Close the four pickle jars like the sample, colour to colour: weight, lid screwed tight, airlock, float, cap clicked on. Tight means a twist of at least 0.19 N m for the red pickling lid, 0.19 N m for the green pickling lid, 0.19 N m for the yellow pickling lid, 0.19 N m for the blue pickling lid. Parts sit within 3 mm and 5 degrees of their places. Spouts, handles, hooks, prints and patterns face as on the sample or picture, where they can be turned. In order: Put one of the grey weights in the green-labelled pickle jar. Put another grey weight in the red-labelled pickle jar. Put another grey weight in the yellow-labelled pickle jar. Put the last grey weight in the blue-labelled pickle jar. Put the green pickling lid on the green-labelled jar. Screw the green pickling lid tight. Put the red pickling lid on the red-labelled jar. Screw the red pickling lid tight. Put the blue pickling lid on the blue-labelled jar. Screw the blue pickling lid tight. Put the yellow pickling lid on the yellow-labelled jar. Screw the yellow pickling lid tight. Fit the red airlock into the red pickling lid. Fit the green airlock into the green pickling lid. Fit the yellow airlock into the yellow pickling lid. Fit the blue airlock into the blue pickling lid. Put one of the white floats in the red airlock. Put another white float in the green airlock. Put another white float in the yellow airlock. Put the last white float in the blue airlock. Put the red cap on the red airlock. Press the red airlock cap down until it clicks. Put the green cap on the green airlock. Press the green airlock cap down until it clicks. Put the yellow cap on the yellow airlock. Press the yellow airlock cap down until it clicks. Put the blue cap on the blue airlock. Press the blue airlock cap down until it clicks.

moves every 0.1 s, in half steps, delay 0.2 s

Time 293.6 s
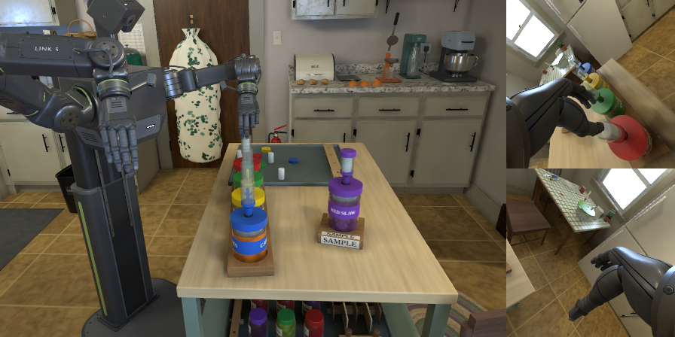C523 R439561421500600500532500405081t513490603i518589604m503590605r489590602l476588586e355513434 L493583522500600500499500600034t512484605i520437606m505438605r492466556l482467550e493548620

L498516502
L498516502
L498516500
L498514500
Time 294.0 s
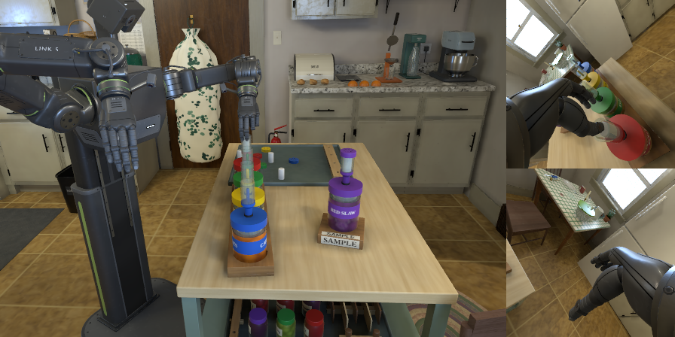C523 R439561421500600500532500405081t513490603i518589604m503590605r489590602l476588586e355513434 L493585522500600500499500600034t512484605i520437606m505438605r492466556l482467550e493549620

L498512500
L498498502t500499500
Lt501499500
hold
